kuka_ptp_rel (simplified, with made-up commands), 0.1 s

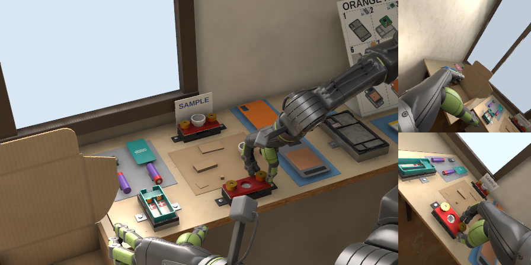R joints 100 24 -99 110 61 -82 92, 483 -29 45, -2 0 -100, 100 -3 -2, 29, tips 15 25 125, 24 69 126, 7 69 125, -10 40 64, -21 39 59. L joints -18 53 94 142 89 -90 88, 275 405 289, 76 -53 -38, -60 -79 -10, 96, tips 15 12 123, 21 -106 124, 4 -106 125, -13 -107 122, -28 -104 102. Torso joints 272. Base. Camera -271 795 900, 63 -54 -56, -67 -74 -4

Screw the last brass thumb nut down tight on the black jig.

R: PTP_REL {A1 -0.32, A2 2.63, A3 0.00, A4 -0.40, A5 2.67, A6 7.19, A7 -12.12}
L: PTP_REL {A1 0.00, A2 -0.13, A3 -0.04, A4 0.00, A5 -0.02, A6 0.03, A7 -0.11}
